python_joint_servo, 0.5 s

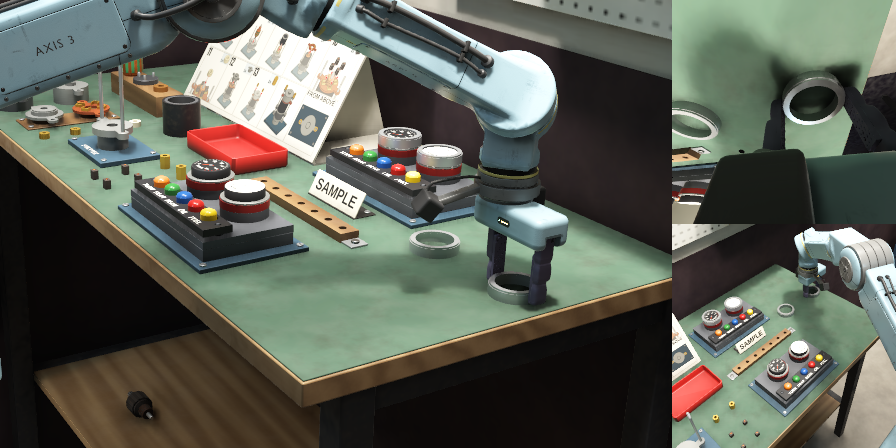R joints 27 62 -1 54 -20 75 -48, 667 -314 15, 0 0 -100, -2 -100 0, 57. Torso joints 502. Camera -102 -1146 496, 52 78 -36, 84 -55 3
arm.servo_j([0.468, 1.087, -0.022, 0.949, -0.346, 1.305, -0.831])
arm.gripper.move(0.057)
torso.move(0.502)

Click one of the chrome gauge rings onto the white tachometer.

arm.servo_j([0.456, 1.017, -0.023, 1.024, -0.344, 1.299, -0.819])
arm.gripper.move(0.047)
